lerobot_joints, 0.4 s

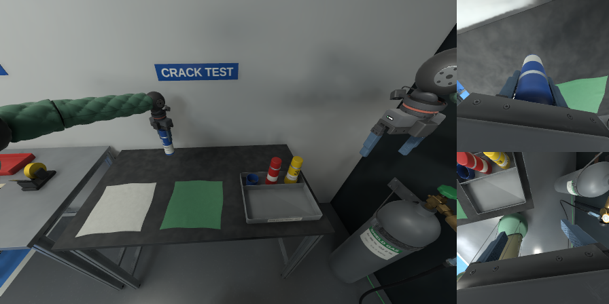R joints 98 91 -79 133 -77 104 -136, 480 -478 401, 0 0 -100, 0 -100 0, 110. L joints 93 43 -103 83 93 -79 11, 902 294 187, 0 1 -100, -48 -88 -1, 51. Torso joints 748. Base. Camera 147 -7 697, 77 -4 -64, -6 -100 0
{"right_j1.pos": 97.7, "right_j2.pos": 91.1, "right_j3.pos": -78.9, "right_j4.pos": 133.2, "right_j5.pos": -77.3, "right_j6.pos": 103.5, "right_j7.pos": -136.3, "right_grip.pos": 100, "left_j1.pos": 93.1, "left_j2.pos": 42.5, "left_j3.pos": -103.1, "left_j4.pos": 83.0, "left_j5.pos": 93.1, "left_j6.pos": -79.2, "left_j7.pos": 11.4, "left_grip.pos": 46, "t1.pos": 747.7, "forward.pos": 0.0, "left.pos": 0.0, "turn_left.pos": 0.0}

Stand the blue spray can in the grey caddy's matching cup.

{"right_j1.pos": 97.4, "right_j2.pos": 91.2, "right_j3.pos": -79.1, "right_j4.pos": 133.5, "right_j5.pos": -77.6, "right_j6.pos": 103.1, "right_j7.pos": -136.3, "right_grip.pos": 100, "left_j1.pos": 92.9, "left_j2.pos": 39.4, "left_j3.pos": -102.9, "left_j4.pos": 89.9, "left_j5.pos": 92.1, "left_j6.pos": -78.4, "left_j7.pos": 21.5, "left_grip.pos": 37, "t1.pos": 752.3, "forward.pos": 0.0, "left.pos": 0.0, "turn_left.pos": 0.0}
